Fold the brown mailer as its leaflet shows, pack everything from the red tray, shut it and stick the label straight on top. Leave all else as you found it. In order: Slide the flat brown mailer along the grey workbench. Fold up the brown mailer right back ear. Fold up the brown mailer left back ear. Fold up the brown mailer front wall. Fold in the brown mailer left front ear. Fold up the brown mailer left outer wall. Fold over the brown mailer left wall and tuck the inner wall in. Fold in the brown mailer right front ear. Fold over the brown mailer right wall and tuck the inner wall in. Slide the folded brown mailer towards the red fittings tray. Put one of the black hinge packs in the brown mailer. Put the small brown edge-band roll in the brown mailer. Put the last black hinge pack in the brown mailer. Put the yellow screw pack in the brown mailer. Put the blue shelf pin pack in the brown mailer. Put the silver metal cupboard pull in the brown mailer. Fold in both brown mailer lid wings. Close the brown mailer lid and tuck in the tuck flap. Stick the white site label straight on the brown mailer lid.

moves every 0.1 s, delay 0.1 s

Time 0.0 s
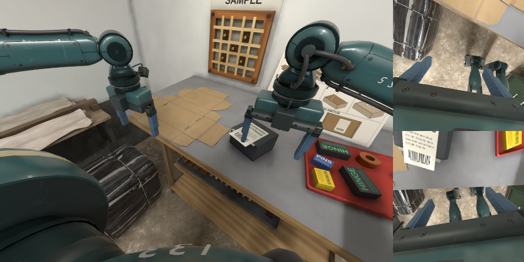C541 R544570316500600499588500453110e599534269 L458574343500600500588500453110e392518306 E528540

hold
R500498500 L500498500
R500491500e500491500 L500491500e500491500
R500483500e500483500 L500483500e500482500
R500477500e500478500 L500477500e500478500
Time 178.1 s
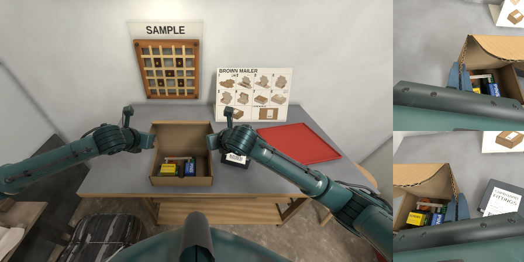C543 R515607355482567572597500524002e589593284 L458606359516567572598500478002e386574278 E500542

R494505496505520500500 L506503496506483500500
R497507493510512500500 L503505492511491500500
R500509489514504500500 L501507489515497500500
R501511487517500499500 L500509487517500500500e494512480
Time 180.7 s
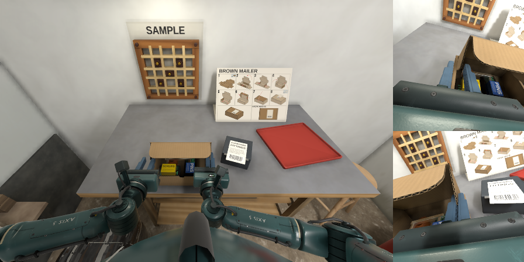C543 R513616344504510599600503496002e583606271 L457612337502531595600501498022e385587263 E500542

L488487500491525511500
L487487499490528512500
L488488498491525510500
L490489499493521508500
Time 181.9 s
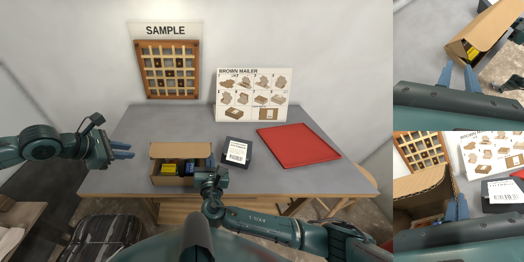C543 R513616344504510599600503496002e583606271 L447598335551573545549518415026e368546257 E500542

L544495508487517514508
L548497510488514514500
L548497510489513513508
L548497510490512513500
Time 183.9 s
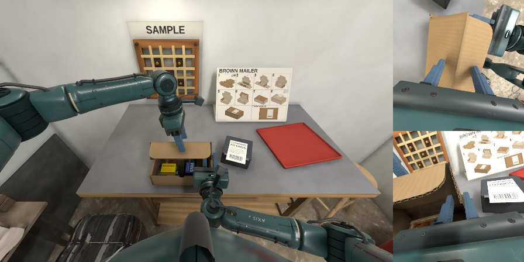C543 R512616344505511599600503495022e583606270 L489599344520597490498490401058e415544309 E500542

R501499495497500500500
R504496481490500500500 L500502499
R506493473485498499500 L500503498501500500500
R507492476485495499500e517493496 L500503497
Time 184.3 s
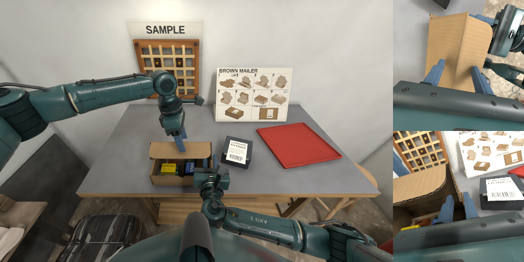C543 R513616340505518598600503495022e584606269 L489600343521597490498490401058e415544309 E500542

R510490484486490498500 L500503497501500500500
R513488492487484497500 L500504497502500500500
R515485498487478496500 L500504497502500500497
R516483499486474496500 L500503497
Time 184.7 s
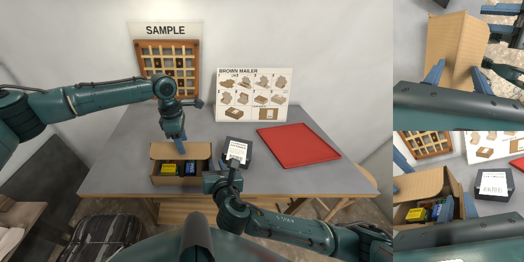C543 R517612333491538592599500510022e596601268 L489601342521598492498492400058e414544308 E500542

R517482498486473496500 L500503498501500500500
R517482498486474496500e546436502 L500503498
R516484500486475496497e538435501 L500503498501499500500
R514488506486478497500 L500503498502499500500
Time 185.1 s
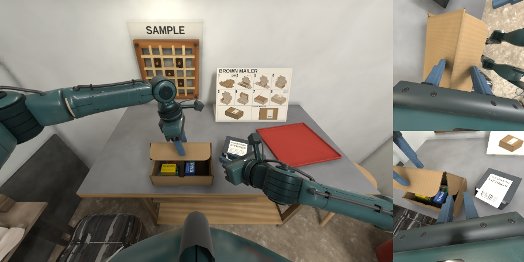C543 R524604332461557572588500548022e617577269 L489602341521598494498494400055e413545308 E500542

R512491512486480497500 L500503498
R508496521486483497496 L500503498
R501503533486488497500 L500503497501500500500
R494510541486492497495 L500504497501500500497
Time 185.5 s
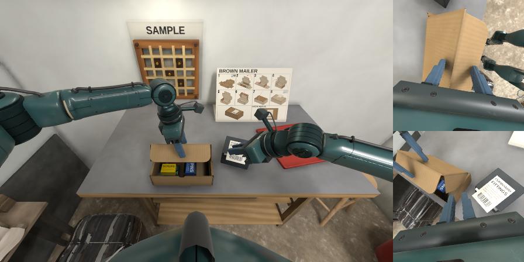C543 R530601337446572544570508571015e623560273 L489603341521598496499496400055e412545308 E500542

R492513544487494496500 L500504498501500500500
R492513545488494496497 L500504498
R493513545488495496500 L500503497501500500500
R493513542488496496495 L500503497
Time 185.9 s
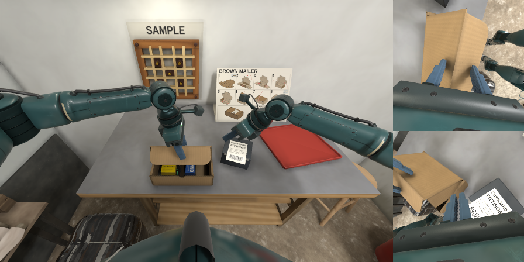C543 R527606356446581523562519576004e609562290 L489604339520598498499498400053e411545307 E500542

R494512538490496497500 L500503497501499500500
R495510534491496497500 L500503497
R485513522494498498500
R469518507e468502512
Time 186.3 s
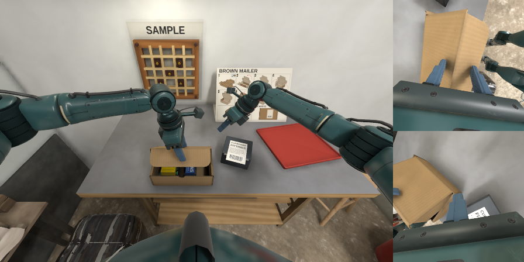C543 R524611373449586505558530576000e588561304 L489605338520598500500500400053e410545307 E500542

R462521500
R460520498
R459521498
R459521498500500499500
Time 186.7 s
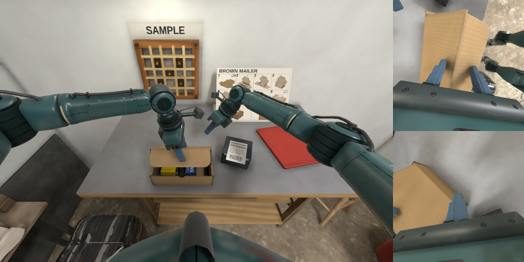C543 R509619374450586503558531576000e574564308 L489605338520598500500500400053e410546307 E500542

R461521497
R463521496
R474521492
R487520486
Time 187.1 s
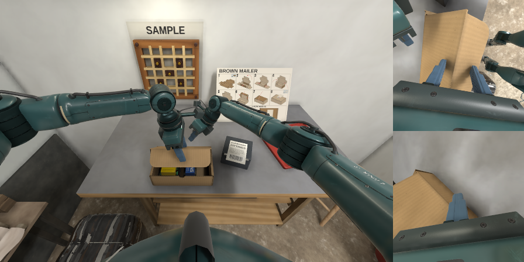C543 R491628373450587503558531576000e559567309 L489605338520598500500500400053e410546307 E500542

R496514486
R500507488e514503498
R500502492
hold
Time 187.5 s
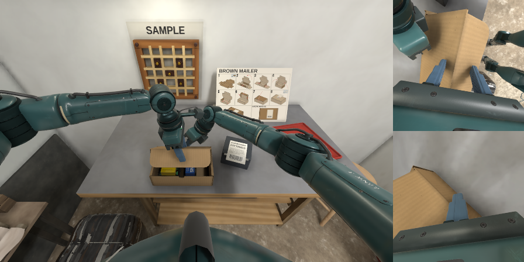C543 R488634368450587504558530576000e560571308 L489605338520598500500500400053e410546307 E500542

hold
R500502497 L500506499503500499503
R501502495500501500500 L500510496505500499508
R501502494 L499513494506500500500
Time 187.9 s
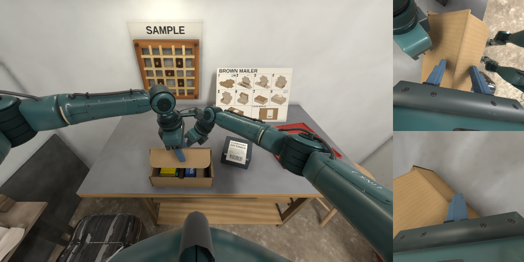C543 R488634367450587504558530576000e562571307 L489606338521598501500501400053e410546307 E500542

R501501495 L500512494506499500500
R500501497499500500500 L499513497510498500500e494500497
L499514499514497500494
L498512503515497500500
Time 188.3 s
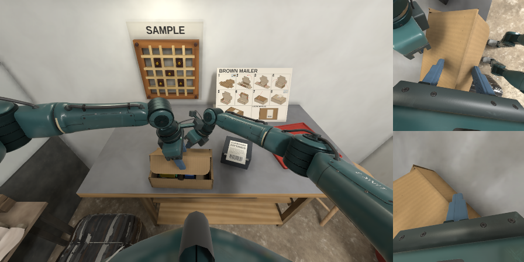C543 R488634365450587504559530575000e564571307 L489612336521597512501512401061e407547305 E500542

L497511506515497500485
L495507507516497500500
L494505506514497500500
L495502506509498500500
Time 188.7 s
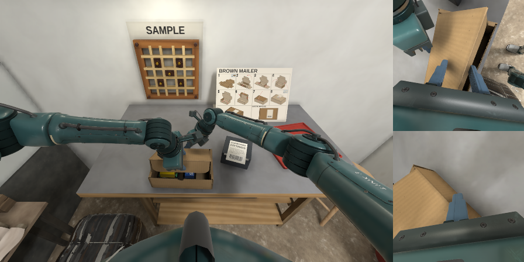C543 R488634365450586504559530575000e564571307 L488615337520591535505535406046e405549304 E500542

L496501504
hold
hold
L497505499504499500500
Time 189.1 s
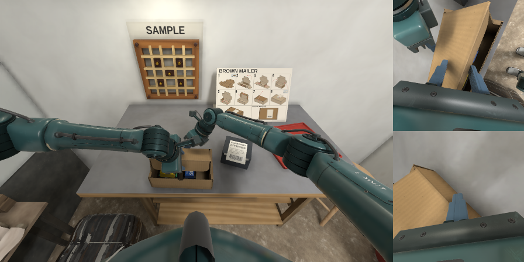C543 R488634365450586504559530575000e564571307 L487616338520588542507542409046e404550303 E500542

L496510495507499500497
L496514492507499501508
R500501499 L498514490505499500510
L502511487499500500508
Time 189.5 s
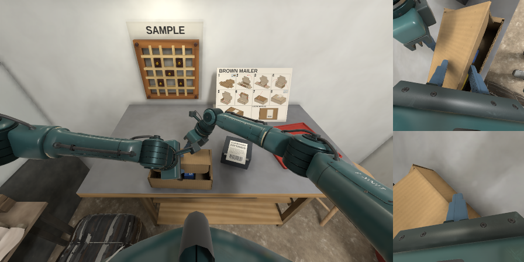C543 R488634365450587504559531575000e564571307 L487619336520584550507550413045e403554302 E500542

L506508488494501501506
L509507487489502501500
L508507488486503500500
L504508491483503500500e505492504
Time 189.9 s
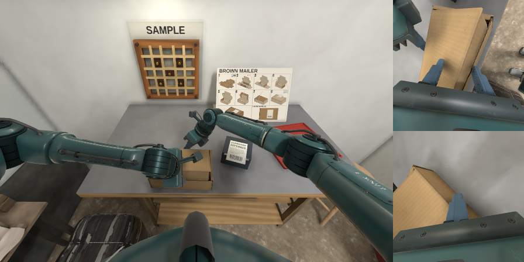C543 R488634365450587504559531575000e564571307 L489622331520587544505544410061e405556303 E500542

L501510494483503501500
L500513496486503501500
L500515497489503500500
L500510499493502499500
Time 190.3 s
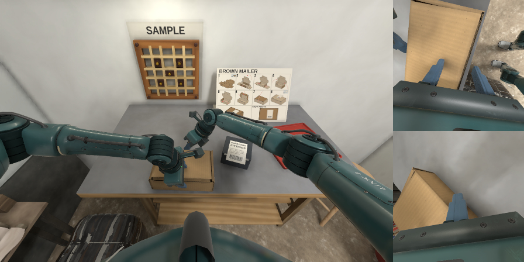C543 R488634365450587504559531575000e564571307 L489627328520595522501523403061e407554304 E500542

hold
L500501500
hold
R500497500 L500499500
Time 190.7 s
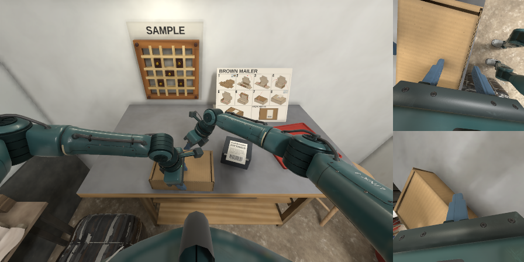C543 R488634365450587504559531575000e564571307 L489629327522596516500517401061e407555304 E500542

R500485500 L500490500
R500472500 L500480500
R500466500 L500475500
R500468500 L500476500
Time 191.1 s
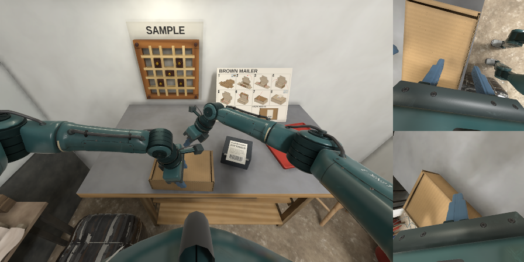C543 R488626365450587504559530575000e566569308 L489623327522596516500517401061e406553304 E500542

R500480501 L500485500
R500494500
hold
hold
hold
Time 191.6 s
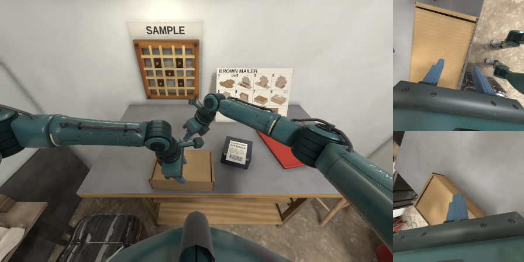C543 R488619365450587504559531575000e568565309 L489618327522596516500517401061e405550304 E500542

hold
hold
L501500500
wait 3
R507497494499509506510 L494498505497487500489
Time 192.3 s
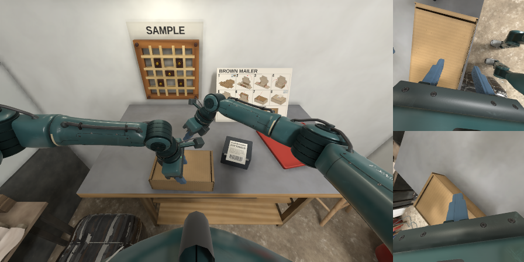C543 R488619365450587504559531575000e568565309 L490618327522596516500517401061e406550304 E500542

R515495488498519513511e546510487 L488496509493474498478
R520494486497522515500e552510481 L487496511492469497500
R518493485497522515506 L487496511492470498479
R517493485497522515500 L486496511492470498500e496497498
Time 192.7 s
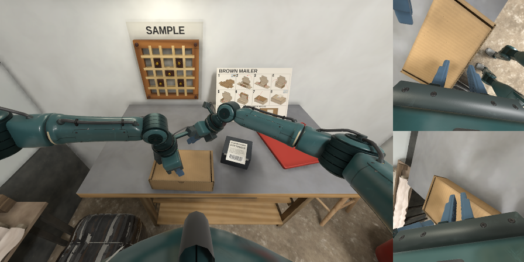C543 R494617360439577516570544557015e583568304 L485616331519597514536507407035e404550303 E500542

R519493486497522515506 L486496511492470497488e495498497
R520494486497522516500 L487496511492470498500e495499497
R519494486497522516505 L487496510492470498492e495499497
R519495486497521515500 L487496510492470498500
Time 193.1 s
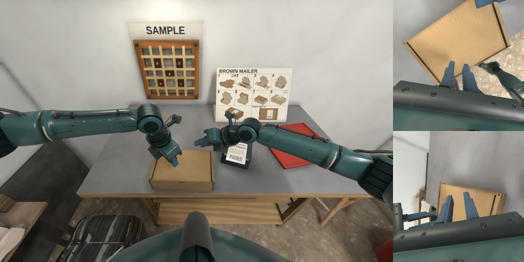C543 R503614353431563536573562530027e600572292 L479615336517598510573494432014e402550302 E500542

R519495486497521515504 L487495511492469498497
R519497487497522515500 L487496511493470497500
R520498487497522515504 L487496511493470497495
R520499487498522515500 L487496511492470498500
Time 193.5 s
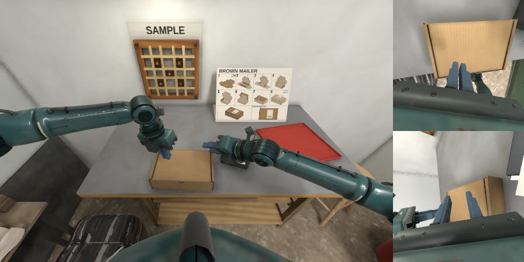C543 R511612347434550556562578504036e610581277 L473613341517598506595485473000e400550301 E500542

R520501488498522515503 L488496511492470498500e498497499
R520504488497522515500 L488496511492470498500e498496499
R520506488497522515500 L487495511492470497500e497499498
R520508488498523515500 L487495511492470497500e496500497
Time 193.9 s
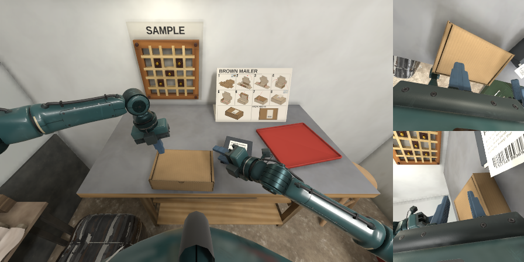C543 R520612342445539574541590483039e609595257 L468611346519598502596481521000e398549300 E500542

R520511488498523515500 L487496511493470498500e497500498
R520515489497522515500 L488496511493470498500e497498498
R519517489497522515500 L489496511492470497500
R518518488497523515500 L488495512492470497500
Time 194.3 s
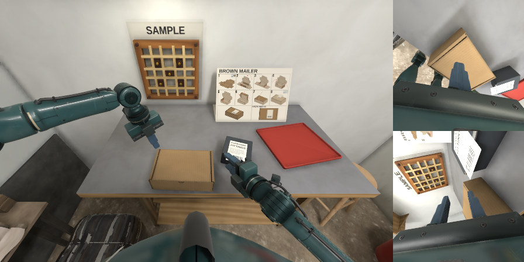C543 R529617337465531588512595471039e597608233 L462609350522597500576483563000e397549299 E500542

R517518488497521514500 L488496510493472498500
R511512493498513508500 L493498506496482499500
L498499502
R500501500500501500500
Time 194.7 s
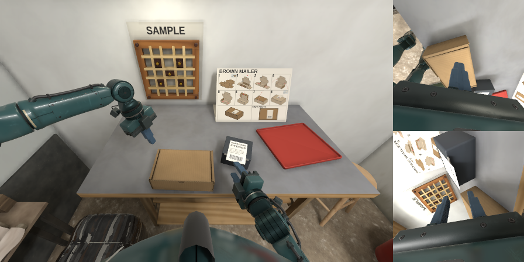C543 R536622333483530594489594468039e578614215 L459607354526597499550487586000e396549298 E500542

R499500500
R500500502 L500500500
R504502512
R508505521
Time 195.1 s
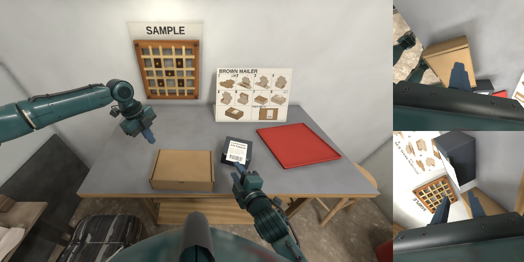C543 R536623334483530594489594468039e577614214 L459607354525597499550487585000e396549298 E500542

R509505523
R508503521
R507502518e509501519
R506501515
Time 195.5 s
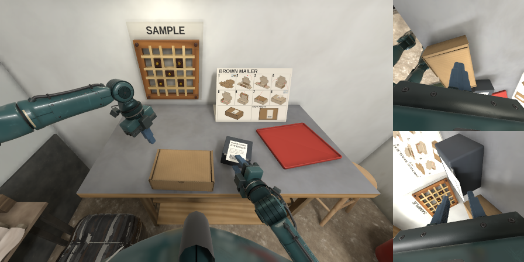C543 R539624343483530594489594468039e579615223 L459607354525597499550487585000e396549298 E500542

R503501509
R501500503
hold
R500499500500500500461
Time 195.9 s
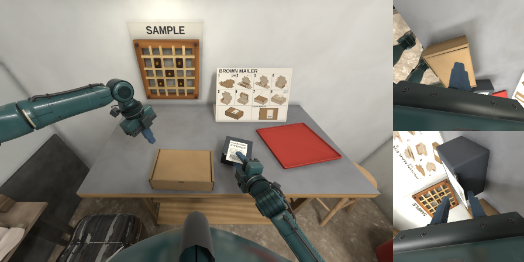C543 R541625346483530594489594468039e582615227 L459607354525597499550487585000e396549298 E500542

R500500500
hold
hold
hold
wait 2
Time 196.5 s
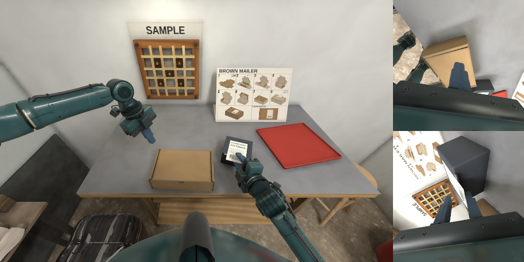C543 R541625346483530594489594468026e582615228 L459607354525597499550487585000e396549298 E500542

hold
hold
hold
R500499500
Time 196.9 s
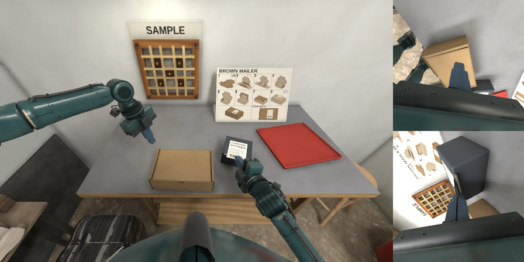C543 R540625346483530594489594468000e582615227 L459607354525597499550487585000e396549298 E500542

R500495501
R500489501
R500485502
R500482501
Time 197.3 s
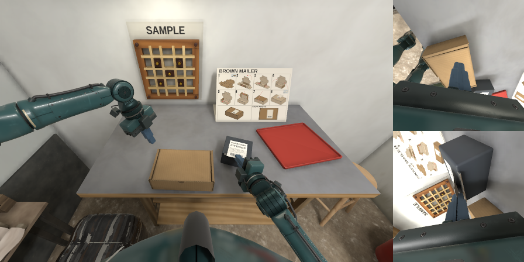C543 R541622346483530594489594468000e582615228 L459607354525597499550487585000e396549298 E500542

R500480499
R499477497e508498506
R497476492e506498502
R495477486e502499496
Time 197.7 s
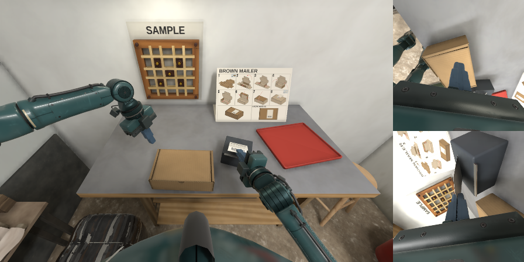C543 R540613346483530594489594468000e585614231 L459607354525597499550487585000e396549298 E500542

R493480479e499500489
R492483477e497500486
R495490485e497500490
R498496495e499500497
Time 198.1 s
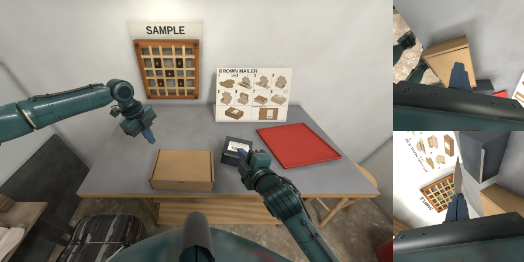C543 R538605338483531594489594467000e585614227 L459607354525597499550487585000e396549298 E500542

hold
hold
R478502500499496501500
R456503499497492501500
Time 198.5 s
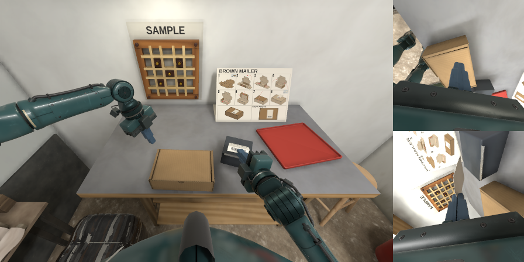C543 R537603337483530594489594467000e584614227 L459607354525597499550487585000e396549298 E500542

R448503500495490500500e480508523 L500501501
R448504499495490500500e481507525
R449504499495490501500e478506523
R449503498495490501500e476504522 L501500500499501500500
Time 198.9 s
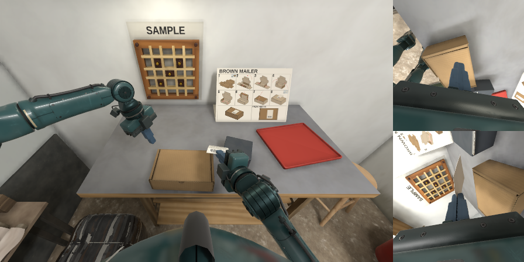C543 R516605337471536589493592461000e575617235 L459607354525597499550487585000e396549298 E500542

R449503498496490501500e476502522
R453503499496491501500e477501520
R471501499e485500513
R490500499499498500500e496500505
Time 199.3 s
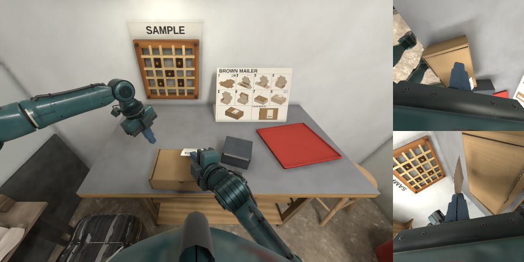C543 R495606336458541581498589454000e564618244 L459607354525597498551488585000e396549298 E500542

Re501500501 L500500500
hold
hold
hold
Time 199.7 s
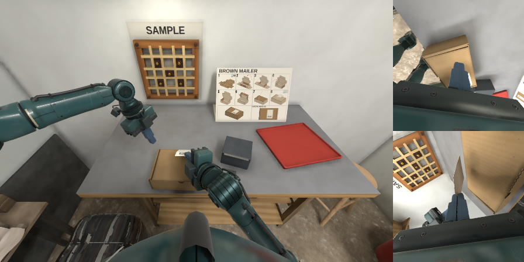C543 R492606336457541580498588453000e563618246 L459607354525597498551488585000e396549298 E500542

hold
L499500500
hold
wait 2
R499507499 L513502500
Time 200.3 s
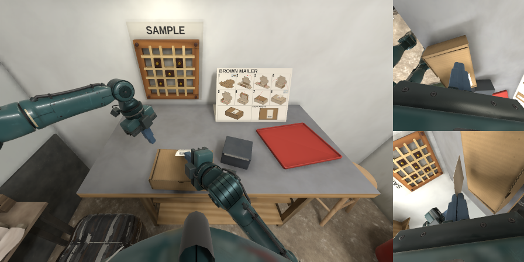C543 R492606336457541580498588453000e563618246 L459607354525597498551488585000e396549298 E500542

R498514498 L525503500
R498517498500501500500 L531504500e517501511
R498516496 L530503500e517498511
R498514493 L529503500
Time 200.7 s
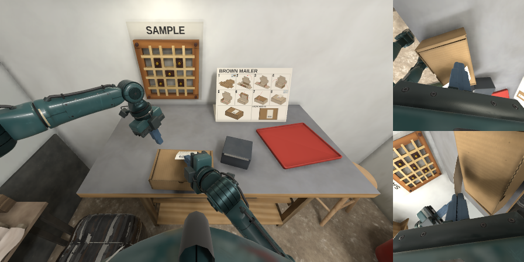C543 R491611335457541580498588453000e563619243 L468609354525597498551488585000e401550302 E500542

R500514492 L529504500
R500513493e509498493 L530504500
R500514493e509498495 L530505500501501499500
R500513495 L528509500
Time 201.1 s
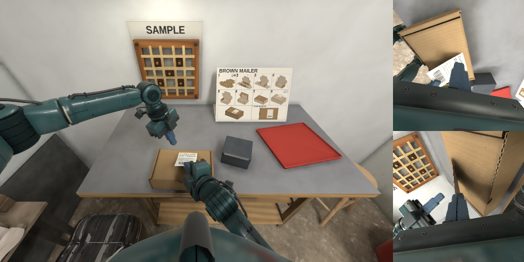C543 R491617332457541580498588453000e565619239 L481610354525597498551488585000e410550306 E500542

R500513496 L526513499500500500500
R500513497e505499496 L524517498
R500512498e507499500 L521520498
R500508499 L512521498
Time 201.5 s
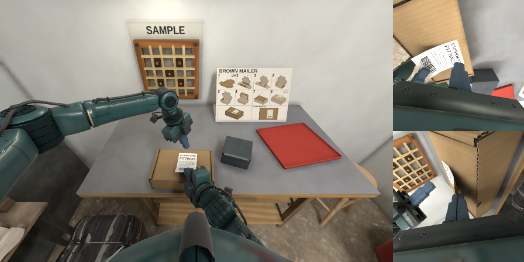C543 R491623330457541580498588453000e567619236 L492616354526597498552488585000e419553309 E500542

L503520499
L500517500
L499513500
L500511500
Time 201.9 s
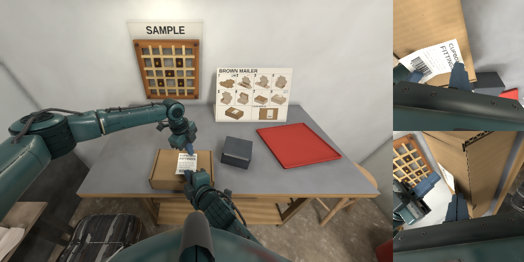C543 R491625330457541580498589453000e568619236 L495624353526597498552488585000e423558310 E500542

L500509500
L500506500
hold
hold
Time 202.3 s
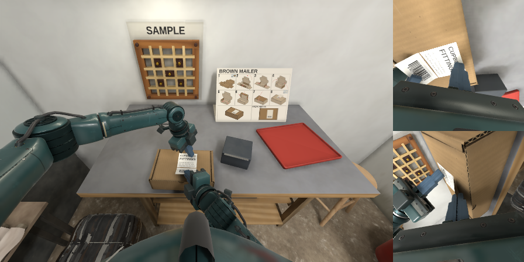C543 R491625330457541580498588453000e568619236 L495627353526597499552487585000e423559310 E500542

R500498500500500500512
R500497499
R503494492
R507493483e513498492
R515490480e521496489
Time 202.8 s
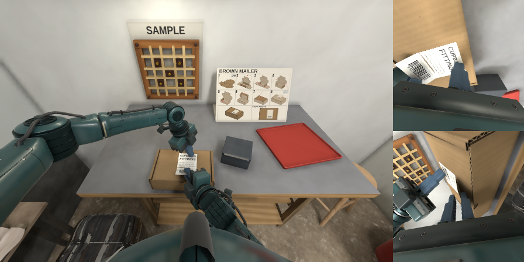C543 R491624329457541580498588453012e568619235 L495627353526597498552488585000e423559309 E500542

R521488479e524494485
R528486478
R532484478
R534483478
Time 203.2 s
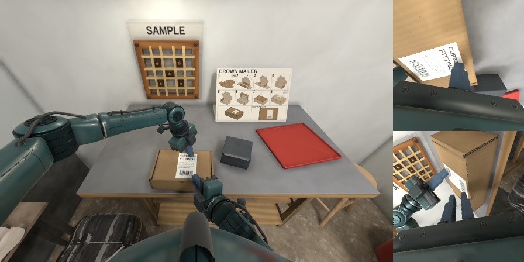C543 R500619319457541580498588453012e579616229 L495627353526597499552487585000e423559310 E500542

R532484480e535483482 L500504500
R519490488 L500497498
R506497497 L500490495
L499489486
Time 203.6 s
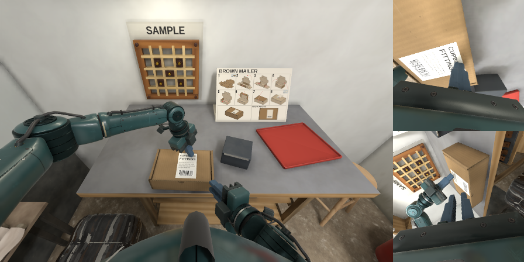C543 R512612311457541580498588453012e592610221 L495626353525597498552488585000e422559309 E500542

L498495478e485495496
L499503479e489497497
L500508486
L500511494
